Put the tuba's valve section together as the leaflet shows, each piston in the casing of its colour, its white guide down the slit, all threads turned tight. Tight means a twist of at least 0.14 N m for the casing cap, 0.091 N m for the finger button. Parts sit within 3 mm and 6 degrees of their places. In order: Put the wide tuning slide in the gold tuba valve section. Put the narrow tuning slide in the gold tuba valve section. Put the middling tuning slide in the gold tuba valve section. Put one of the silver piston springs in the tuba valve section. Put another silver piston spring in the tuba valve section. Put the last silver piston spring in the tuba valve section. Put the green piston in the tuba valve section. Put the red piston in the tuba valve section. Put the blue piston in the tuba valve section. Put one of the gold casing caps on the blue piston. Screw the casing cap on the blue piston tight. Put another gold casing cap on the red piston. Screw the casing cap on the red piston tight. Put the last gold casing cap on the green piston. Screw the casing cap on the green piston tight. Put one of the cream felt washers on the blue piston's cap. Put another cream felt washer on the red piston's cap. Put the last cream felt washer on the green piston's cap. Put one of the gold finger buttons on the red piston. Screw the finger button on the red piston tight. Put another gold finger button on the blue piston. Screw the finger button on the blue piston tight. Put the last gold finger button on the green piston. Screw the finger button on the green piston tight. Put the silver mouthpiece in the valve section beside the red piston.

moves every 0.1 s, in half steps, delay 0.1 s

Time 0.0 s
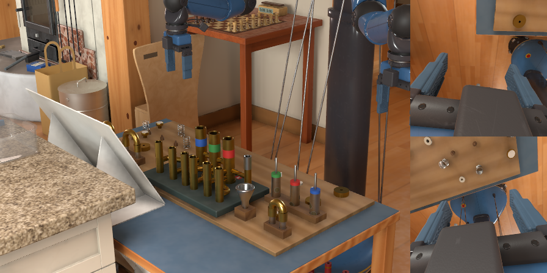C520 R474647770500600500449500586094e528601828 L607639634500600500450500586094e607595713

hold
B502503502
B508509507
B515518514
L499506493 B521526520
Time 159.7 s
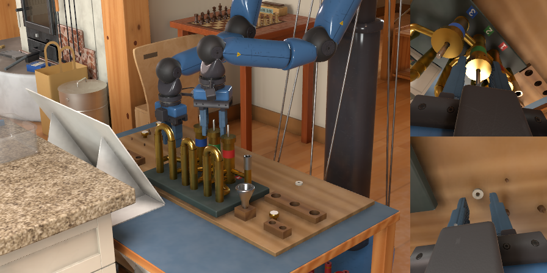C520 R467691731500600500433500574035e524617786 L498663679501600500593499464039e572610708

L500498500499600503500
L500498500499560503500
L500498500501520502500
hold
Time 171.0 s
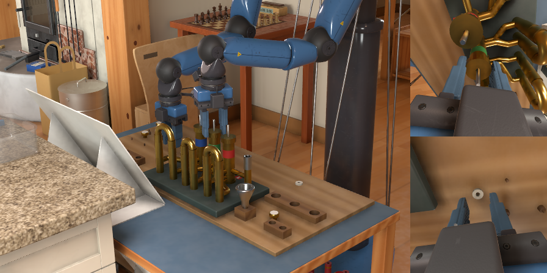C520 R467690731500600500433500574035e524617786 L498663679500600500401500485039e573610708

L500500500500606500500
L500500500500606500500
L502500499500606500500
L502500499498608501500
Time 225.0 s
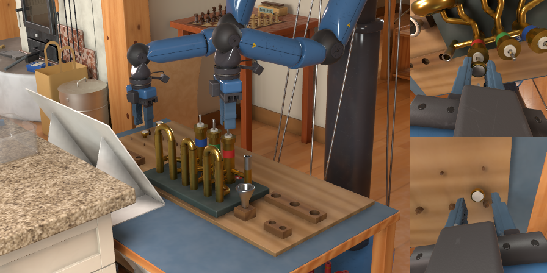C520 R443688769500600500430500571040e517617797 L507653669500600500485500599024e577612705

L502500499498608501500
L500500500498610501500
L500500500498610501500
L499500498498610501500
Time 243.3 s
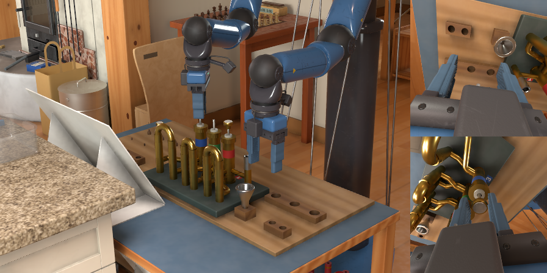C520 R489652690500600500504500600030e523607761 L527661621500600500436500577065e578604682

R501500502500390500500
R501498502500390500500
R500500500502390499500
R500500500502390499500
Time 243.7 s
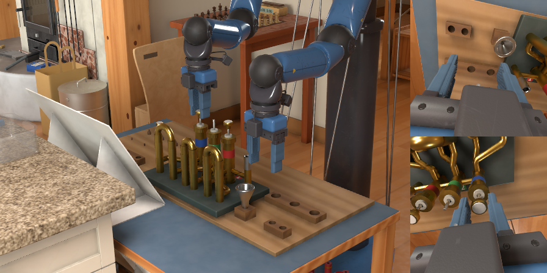C520 R489652690500600500429500570030e523607761 L527661621500600500436500577065e578604682

R500498500500392500500
R500498500500392500500
R500500500500390500500
R500500500500390500500
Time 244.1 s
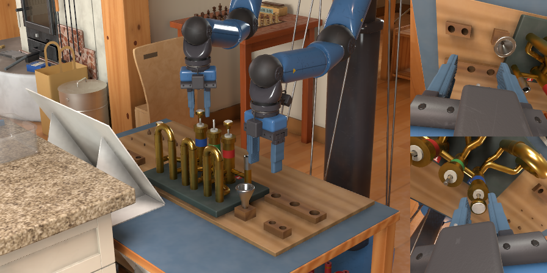C520 R489653690500600500400500494030e523606761 L527661621500600500436500577065e578604682

R501498502500390500500
R501498502500390500500
R500500500500392500500
R500500500500416500470
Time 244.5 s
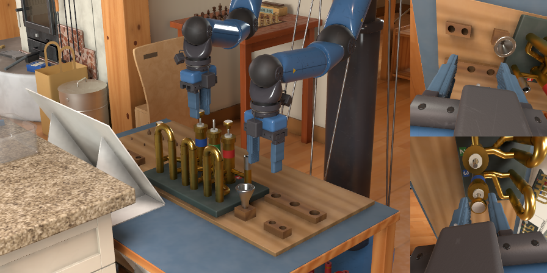C520 R489652690500600500439500421030e523607761 L527661621500600500436500577065e578604682

R500500500500460500500
hold
hold
hold
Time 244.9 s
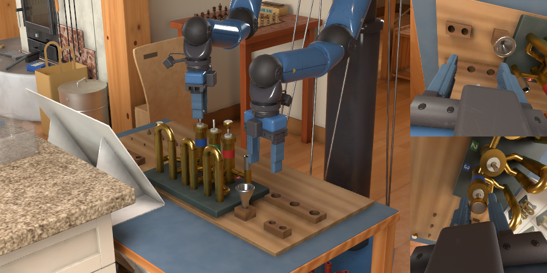C520 R489653690500600500473500404024e523606761 L527661621500600500436500577065e578604682

hold
R500498500500524500500
R500498500500570500500
R500498500500600500500
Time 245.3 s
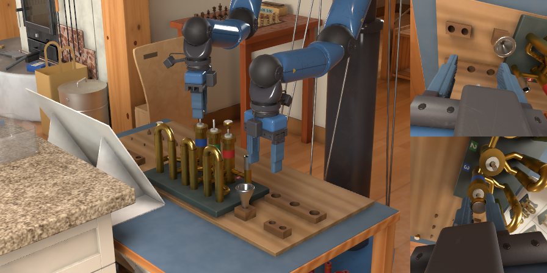C520 R489653690500600500466500406023e523606761 L527661621500600500436500577065e578604682

R500498500498608501500
R500498500498610501500
R500498500500610500500
R500498500500610500500
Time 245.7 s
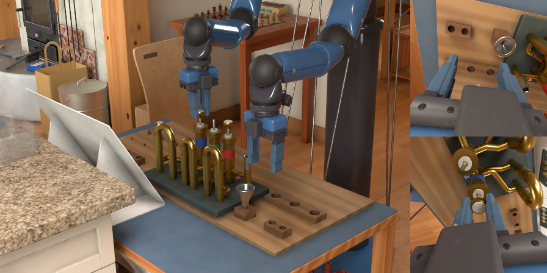C520 R489653690500600500409500460023e523607761 L527661621500600500436500577065e578604682

R500498500500610500500
R499498498498610501500
R499498498498608501500
R499498498498608501500
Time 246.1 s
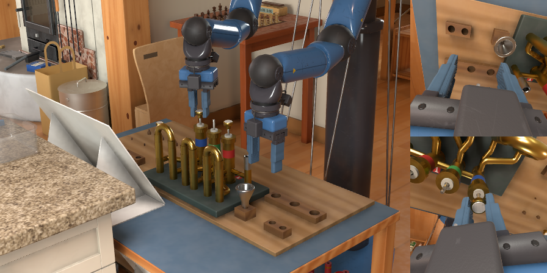C520 R489653690500600500409500542023e523606761 L527661621500600500436500577065e578604682

R499500498500610500500
R500500500500610500500
R500500500499610503500
R500500500499610503500
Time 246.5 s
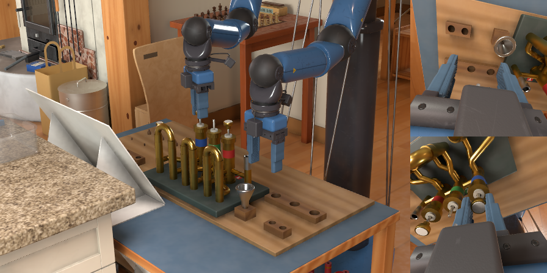C520 R489653690500600500470500595023e523606761 L527661621500600500436500577065e578604682

R497498499500610500500
R497498499500610500500
R498498501498610501500
R500498500499610503500
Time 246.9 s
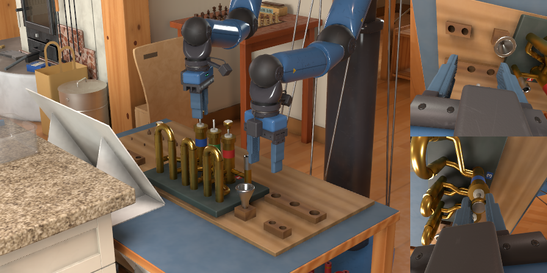C520 R489653690501600501551499586023e522606761 L527661621500600500436500577065e578604682

R500500500501610502500
R498500501501610502500
R498498501498610501500
R498498501498584501500
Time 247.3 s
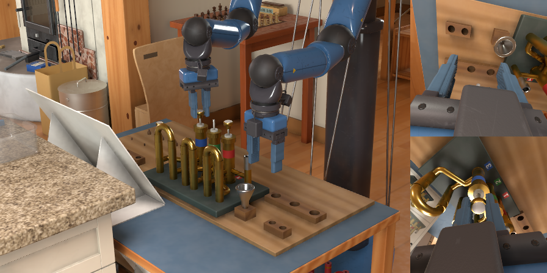C520 R489653690500600500598500519023e523606761 L527661621500600500436500577065e578604682

R500498500501540502500
hold
hold
R500498500498500501510
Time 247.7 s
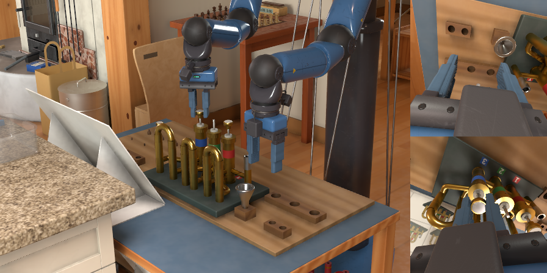C520 R489653690500600500598500480023e523606761 L527661621500600500436500577065e578604682

R498498501498500501506
hold
hold
hold
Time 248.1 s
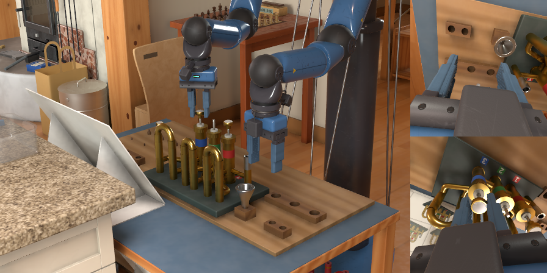C520 R489653690500600500598500480033e523607761 L527661621500600500436500577065e578604682

hold
R503500501500492500500
R503500501500452500500
R501500502502410499500
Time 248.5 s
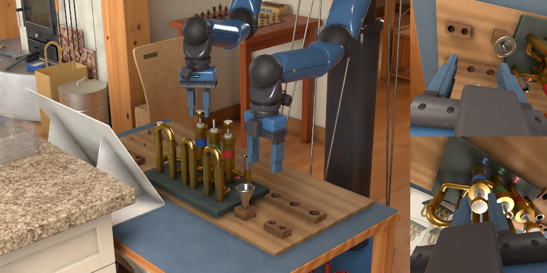C520 R489653690500600500599500488029e523607761 L527661621500600500436500577065e578604682

R500500500500392500500
R500500500500388500500
R500500500500388500500
R500498500500390500500
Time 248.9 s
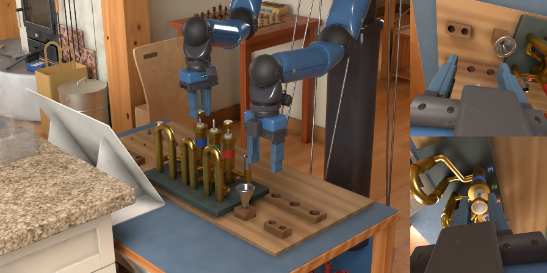C520 R489653690500600500577500564029e523607761 L527661621500600500436500577065e578604682

R500498500500390500500
R500500500500388500500
R500500500500388500500
R501500502500388500500
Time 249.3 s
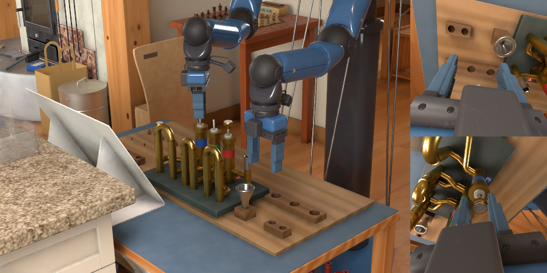C520 R489653690500600500502500600029e523607761 L527661621500600500436500577065e578604682

R501500502500388500500
R500498500500388500500
R500498500500390500500
R500500500502390499500
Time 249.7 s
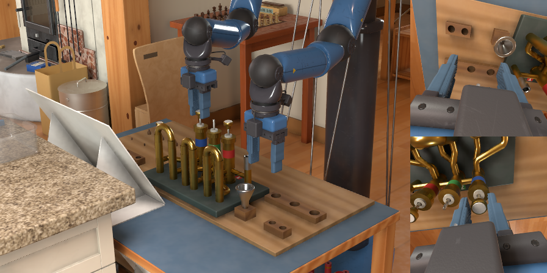C520 R489653690500600500426500567029e523607761 L527661621500600500436500577065e578604682

R501500502502388499500
R500498500500388500500
R500500500498390501500
R500500500500390500500
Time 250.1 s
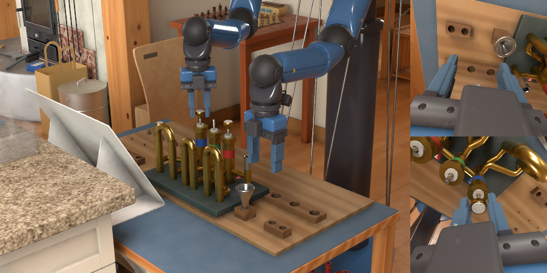C520 R489653690500600500401500488029e523606761 L527661621500600500436500577065e578604682

R501498502500388500500
R500498500500388500500
R500500500500388500500
R500500500500388500500
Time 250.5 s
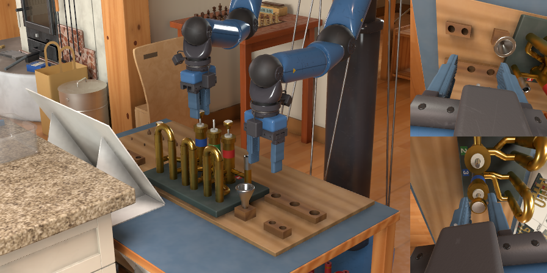C520 R489653690500600500444500417029e523607761 L527661621500600500436500577065e578604682

R500500500500390500500
R501500502500398500470
R501498502500436500500
R500498500500478500500
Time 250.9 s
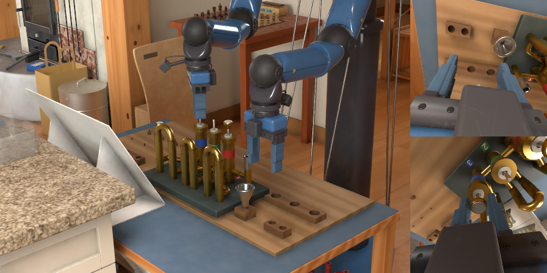C520 R489653690500600500518500402029e523607761 L527661621500600500436500577065e578604682

hold
hold
hold
hold
hold
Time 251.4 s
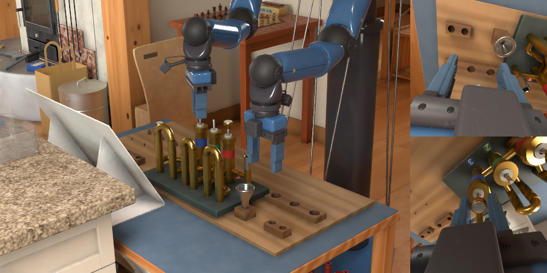C520 R489653690500600500522500402029e523606761 L527661621500600500436500577065e578604682

hold
hold
R501500502500508500500
R501500502500546500500
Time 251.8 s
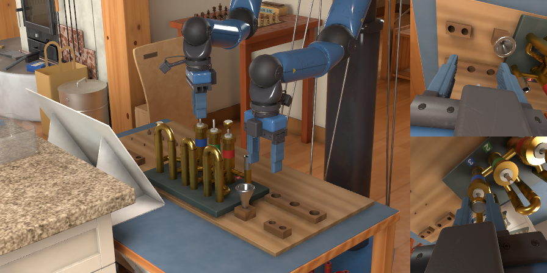C520 R489653690500600500521500402023e523606761 L527661621500600500436500577065e578604682

R500500500500588500500
R500500500500606500500
R502500499500610500500
R502500499500610500500
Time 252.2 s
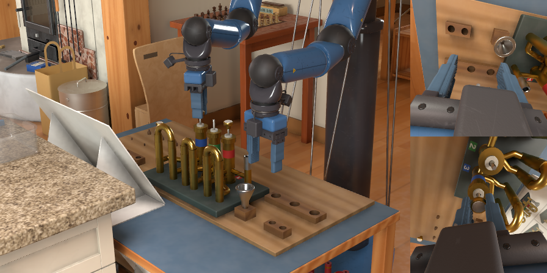C520 R489653690500600500457500410023e523607761 L527661621500600500436500577065e578604682

R502500499500610500500
R500500500500610500500
R500500500500610500500
R499500498500610500500
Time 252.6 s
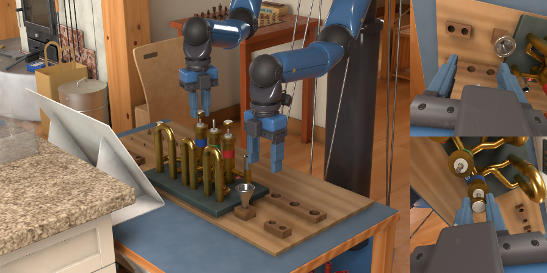C520 R489653690500600500404500472023e523607761 L527661621500600500436500577065e578604682

R499500498500610500500
R499500498498610501500
R499500498498608501500
R499500498500610500500
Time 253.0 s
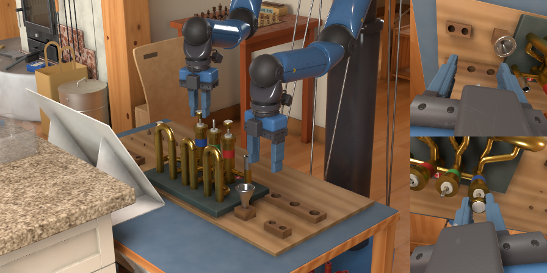C520 R489653690500600500415500553023e523607761 L527661621500600500436500577065e578604682

R499500498500610500500
R497500499499610503500
R497500499499610503500
R497500499498610501500
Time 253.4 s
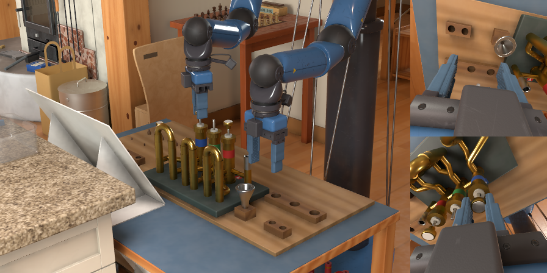C520 R489653690500600500483500599023e523606761 L527661621500600500436500577065e578604682

R498500501500610500500
R498500501500610500500
R497500499498610501500
R498500501501610502500
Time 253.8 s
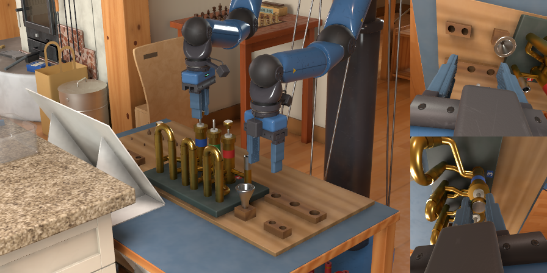C520 R489653690500600500562500578024e523606761 L527661621500600500436500577065e578604682

R500500500500604500500
R500500500500566500500
hold
hold
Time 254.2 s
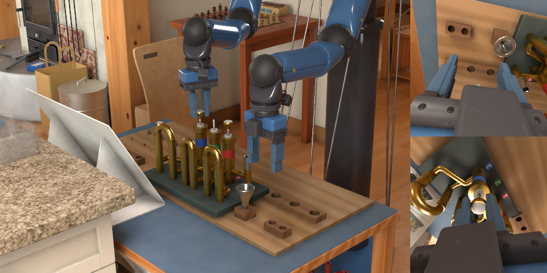C520 R489653690500600500595500531023e523607761 L527661621500600500436500577065e578604682

hold
R500500500498484501500
R500500500500470500510
R500500500500478500507
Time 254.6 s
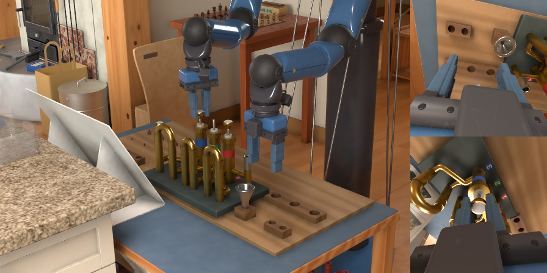C520 R489653690500600500592500539023e523607761 L527661621500600500436500577065e578604682

hold
hold
hold
hold
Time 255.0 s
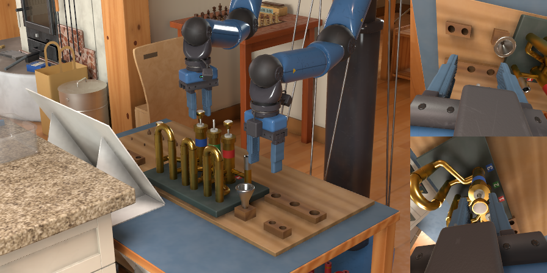C520 R489653690500600500590500544030e523607761 L527661621500600500436500577065e578604682

R500496500
R498478508500496500500
R492464524500492500500
R479474559500482500500
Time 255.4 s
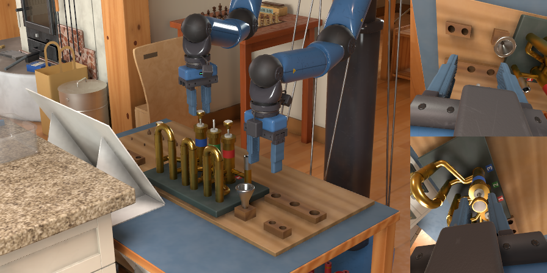C520 R489650691500600500589500546030e523607762 L527661621500600500436500577065e578604682

R469494595500470500511
R463510611500462500500
R462522614500456500500
R464532612502452499500
